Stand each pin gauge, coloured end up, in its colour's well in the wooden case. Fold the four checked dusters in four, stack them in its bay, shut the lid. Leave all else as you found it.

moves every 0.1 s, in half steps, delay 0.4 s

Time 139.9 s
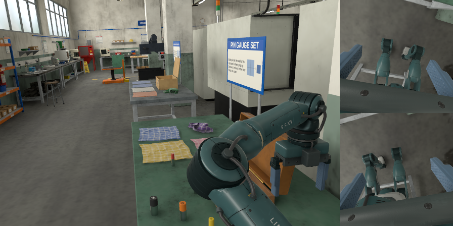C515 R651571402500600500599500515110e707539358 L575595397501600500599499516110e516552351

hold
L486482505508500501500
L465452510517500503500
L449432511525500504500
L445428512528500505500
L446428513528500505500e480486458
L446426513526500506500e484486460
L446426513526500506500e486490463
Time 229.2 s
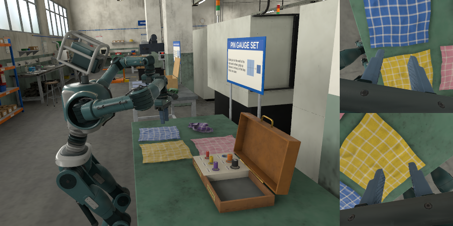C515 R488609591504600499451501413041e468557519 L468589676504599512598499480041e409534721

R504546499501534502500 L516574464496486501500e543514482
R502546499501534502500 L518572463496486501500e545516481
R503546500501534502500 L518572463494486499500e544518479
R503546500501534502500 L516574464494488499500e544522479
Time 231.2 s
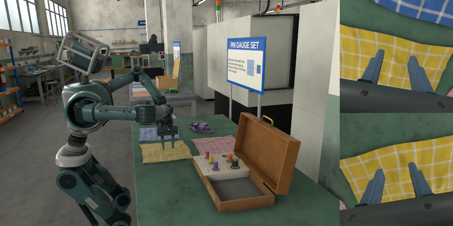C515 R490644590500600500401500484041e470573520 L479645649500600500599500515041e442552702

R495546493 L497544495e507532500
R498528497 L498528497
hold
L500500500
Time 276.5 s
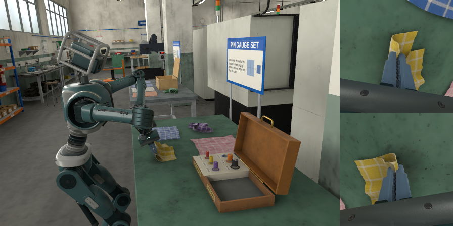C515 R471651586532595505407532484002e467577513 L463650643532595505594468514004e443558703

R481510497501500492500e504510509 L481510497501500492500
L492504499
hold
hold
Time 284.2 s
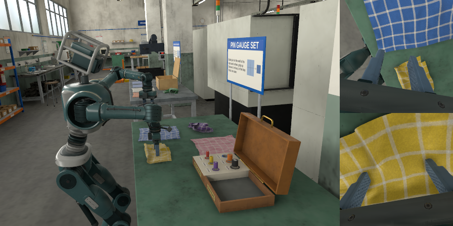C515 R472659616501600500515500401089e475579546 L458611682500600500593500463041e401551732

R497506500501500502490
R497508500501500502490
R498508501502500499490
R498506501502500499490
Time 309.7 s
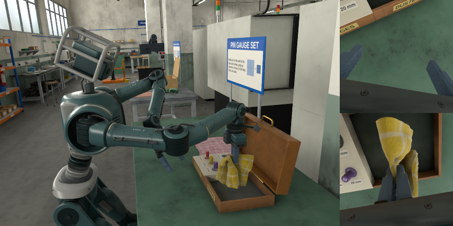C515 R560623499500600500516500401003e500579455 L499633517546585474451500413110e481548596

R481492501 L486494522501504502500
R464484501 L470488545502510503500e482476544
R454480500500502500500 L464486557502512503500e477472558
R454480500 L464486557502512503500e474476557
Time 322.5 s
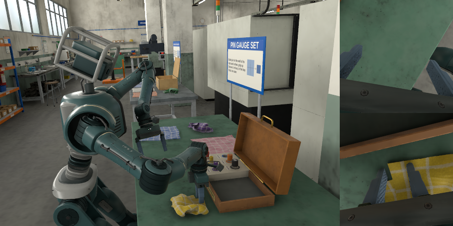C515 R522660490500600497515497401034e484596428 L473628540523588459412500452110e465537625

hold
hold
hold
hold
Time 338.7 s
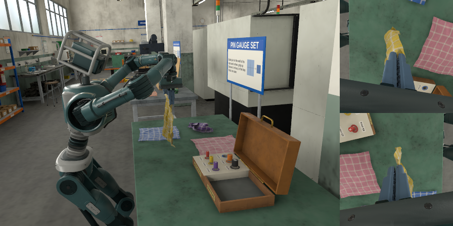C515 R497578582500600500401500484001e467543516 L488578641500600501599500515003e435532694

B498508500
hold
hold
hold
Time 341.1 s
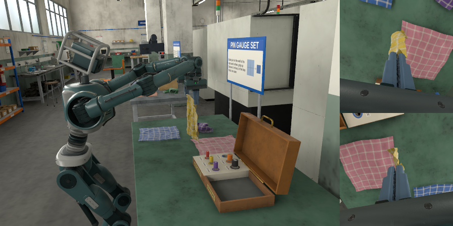C515 R530583596500600500401500484001e470548556 L521583655500600501599500515003e451544677

hold
hold
hold
hold
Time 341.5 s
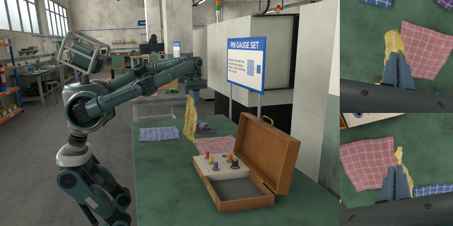C515 R530584596500600500401500484001e470548555 L521583655500600501599500515003e451544676

hold
hold
hold
hold
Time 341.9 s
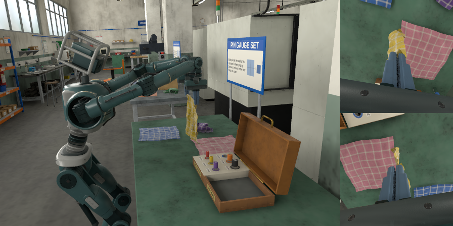C515 R530584596500600500401500484001e470548555 L521584655500600501599500515003e451544676

hold
hold
hold
hold
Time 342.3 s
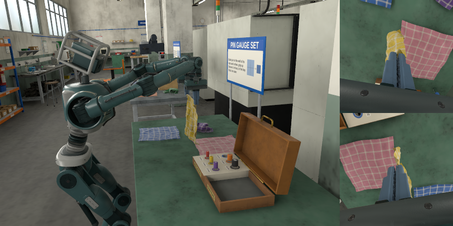C515 R530584596500600500401500484001e470548555 L521584655500600501599500515003e451544676

hold
hold
hold
hold
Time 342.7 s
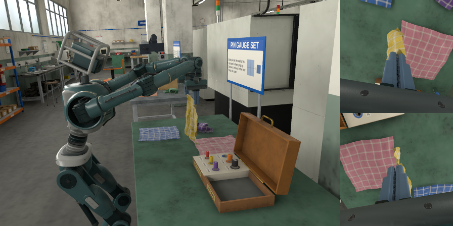C515 R530584596500600500401500484001e470548555 L521584655500600501599500515003e451544676

hold
hold
hold
hold
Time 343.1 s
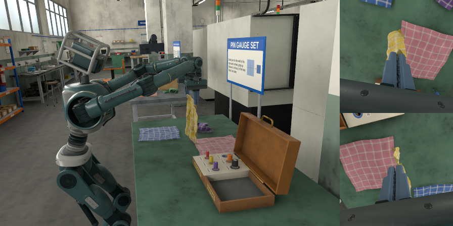C515 R530584596500600500401500484001e470548555 L521584655500600501599500515003e451544676

hold
hold
hold
hold
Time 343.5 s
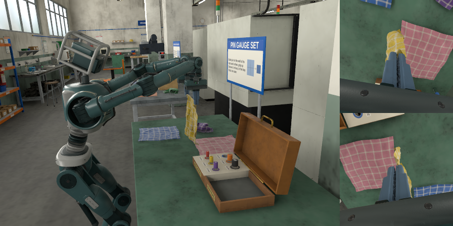C515 R530584596500600500401500484001e470548555 L521584655500600501599500515003e451544676

hold
R490514497 L492514499
R482528495 L482528495
R478536493501500502500 L478534496497500500500
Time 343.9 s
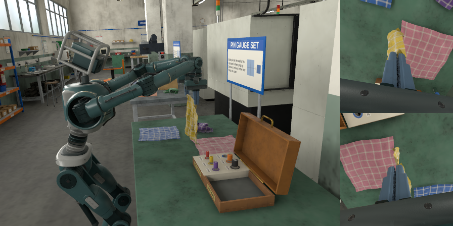C515 R530584596500600500401500484001e470548555 L521584655500600501599500515003e451544676

R477534494 L478534496
R473530492 L473530497e485496538
R468526493 L469526495
R467522491 L467522494
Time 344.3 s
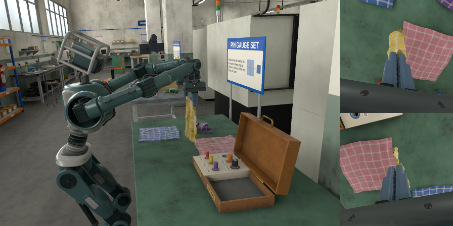C515 R528588595500600500401500484001e471550549 L519588654500600500599500515003e450544683

R468522493 L468522496
R467522494 L469522497
R467524494 L468522496
R468524493e496500473 L467522494
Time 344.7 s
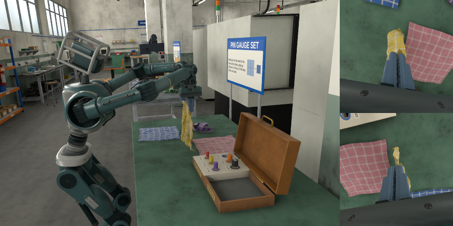C515 R521594594500600500401500484001e471552540 L512594653500600499599500515003e447544690

R468524493e495502472 L468522496
R467526494499500498500 L468528496502498499500
R468534493500500497500 L468532496502498496500
R468538493500500497500 L468536496
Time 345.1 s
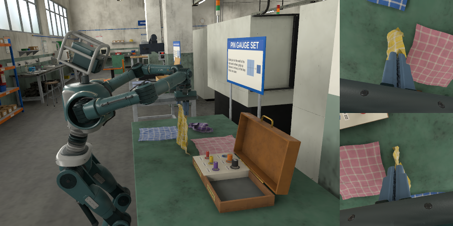C515 R515599593500600500401500484001e471553533 L506598652500600499599500515003e444544696

R468536493500500497500 L471536496500500497500
R468536493500500497500 L471536496500500497500
R468536493499500496500 L471536496501500494500
R468536493499500496500 L468536496501500494500e487500516
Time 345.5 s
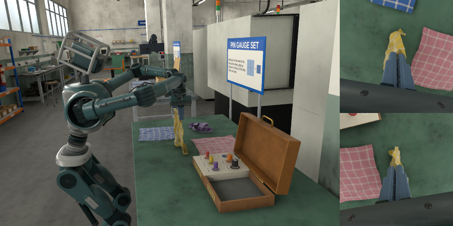C515 R508605592502600501401502483001e470556527 L499605651502600500599498516003e441545700

R471536493500502497500 L468536496
R469538495500502497500 L471536496500500497500
R468538493499500496500 L471536496501500494500
R468536493501500494500 L469536495
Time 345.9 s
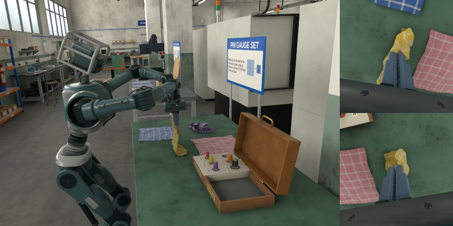C515 R501612591505600501402505483001e469558522 L493612650506600500599494515003e439546704

R470534492 L468536496502500496500
R471536493500500497500 L471536496502500496500
R469538495500500497500 L471536496501500494500
R468536493499500496500 L471536496
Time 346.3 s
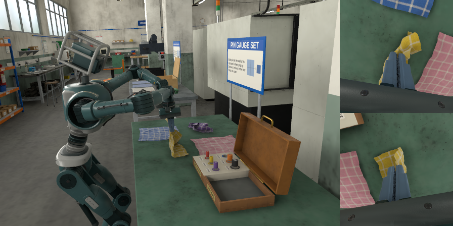C515 R495620590508600501402508484001e468561518 L486620649509600501598491515003e438547707

R468536493499500496500e496506488 L469536495500500497500
R469536495501500494500 L471536496502500496500
R471536493 L469536497501498494500
R470536492500500497500 L469536495
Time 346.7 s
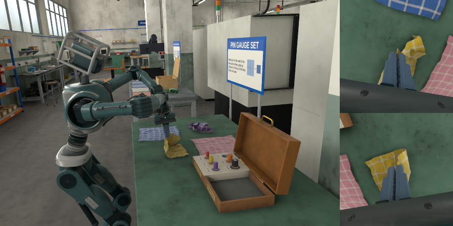C515 R488627589511599502402511484001e467564515 L480627648512599501598488515003e437549709

R468534493500500497500 L469536495500500497500
R468534493499500496500 L469534495501500494500e505506497
R468532493501500494500 L468530496503500493500e505504497
R468530493501500494500 L468528496503500493500e507508495
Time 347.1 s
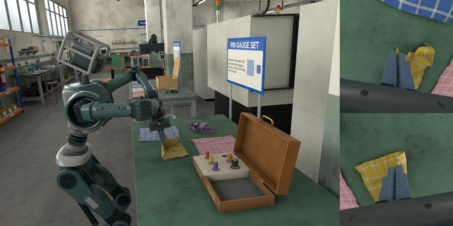C515 R482635588514599503402514484001e466567513 L473635647514599502598486516003e437551710

R468530493501502494500 L468530496501500494500e506512498
R469530495501502494500 L468530496501500494500e508514497
R467530494501500494500 L468530496501500494500e509516496
R467528494499500496500 L468530496501500494500e511518492
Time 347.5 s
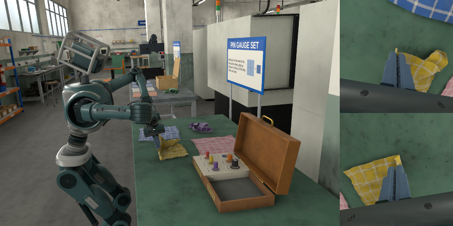C515 R475642587518598503403518484001e466570512 L466641645518598503597481515003e439553709

R468530493498500494500 L468530496501500494500
R468530493500500493500 L469530495501500494500
R467528494501500494500 L469528495501500494500
R467524494 L468524496
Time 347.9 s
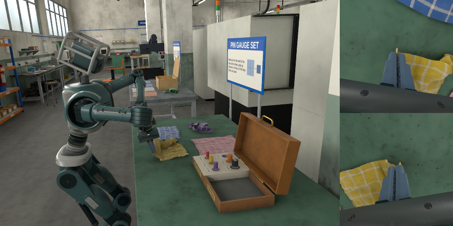C515 R468648586522598504404522484001e466574512 L459648644522597503596478515003e441556708

R465520492 L466520497
R465516492 L465518495
R468516493 L468516496502500499500
R479510495 L478510496
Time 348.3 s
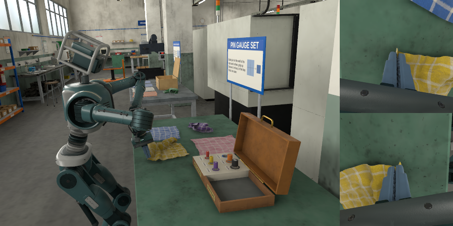C515 R460654584525597504405526484001e467579513 L452654643526597503595474515003e443562706

hold
hold
hold
hold
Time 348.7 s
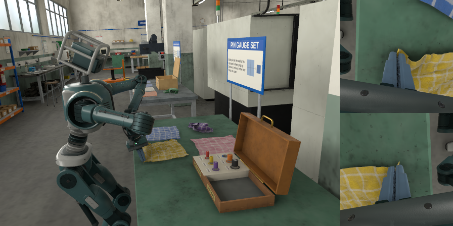C515 R455657584525597504405526484001e467582514 L446657642526596504595474515003e445566705

R502500499500500500512 L501500502500500500511
hold
hold
hold
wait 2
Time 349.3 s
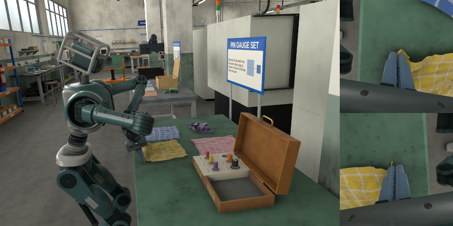C515 R455657583525597504405525484013e467582514 L446657643526597504595474515014e445566705

R496478501500500503500 L496478498499500506500
R490458500499500508500e503464498 L490456497498500511500e487456506
R489448498498500511500 L488446496498500511500e484448509
R490452500498500511500 L488450496498500511500
R493468500 L493468497499500508500
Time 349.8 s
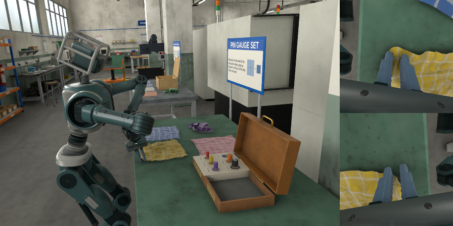C515 R454654583524597504404524484013e467581514 L446654642523597503596476515014e444565705

R497488500500500503500
L500500500
hold
hold
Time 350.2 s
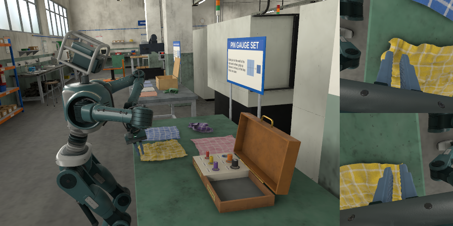C515 R453646583518598503403518484013e467574513 L444645642517598502597483515014e441556707

hold
R527478508498500504527 L528478505500500503527
R556454514499500508500 L556454507499500508500
R569442518499500508500 L569442508498500511500
R567444516499500508500 L567444509500500510500
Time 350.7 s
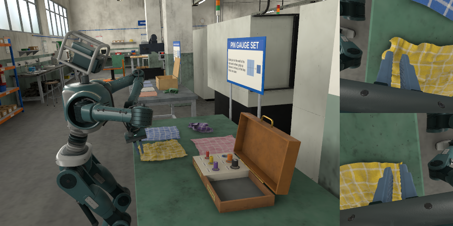C515 R453645583517598503403518484013e467574513 L444645642517599502597483515014e441556707

R566444517497500510500 L567444509499500508500
R566444517498500511500 L567442509499500508500
R566444517500500510500 L567442509499500508500
R567444516499500508500 L568444506500500510500
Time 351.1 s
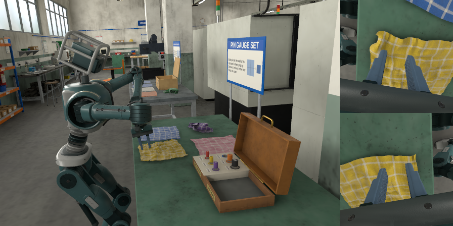C515 R464636586512599502402513484040e466567512 L455636643511599502598488515040e437550710

R567444516499500508500 L568444506500500510500e509484481
R562446515499500508500 L563448507499500508500e511488480
R538466510 L538468505e506492488
R512488504498500501500 L513490501
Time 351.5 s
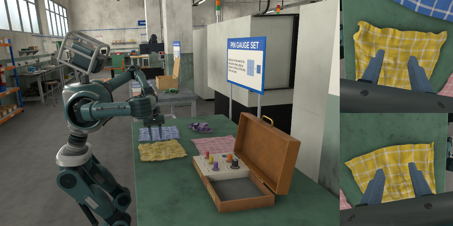C515 R478624589505600501401505484040e467562516 L469624645505600501599495515041e436547709

R500500500 L500500500500500500500
L500500500
hold
R500508500 L498508501
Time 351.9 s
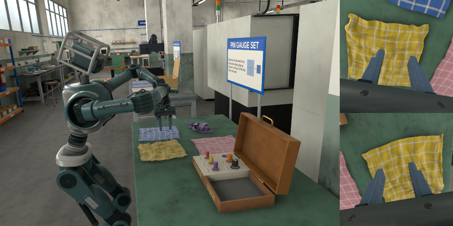C515 R488616592500600500401500484040e468560520 L480616646500600500599500515041e438545706

R494542499500498500500 L490542502500498500500
R490580500500496500500 L480582502500496500500
R486602500500496500500e506542501 L475602503500494500500
R486602500502496499500e503540498 L472604502
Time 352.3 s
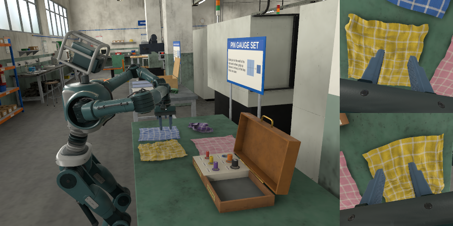C515 R488616592500600500401500484040e468560520 L480616646500600500599500515041e438546706

R483600500502496499500 L472602502500496500500e515538497
R486596500502496499500 L475596503502496499500
R491574501500496500500 L484572501
R497548500 L494546502
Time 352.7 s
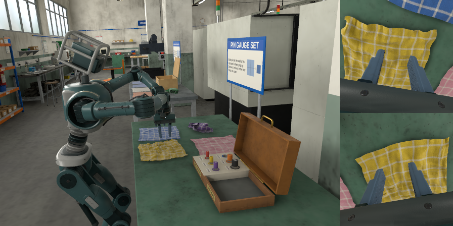C515 R486632592500600499402500482040e469568520 L476632646500600500598500518041e440554708

R500534500 L500532500
R500532500 L500530500
R500532500 L500532500
R502530499 L501528502
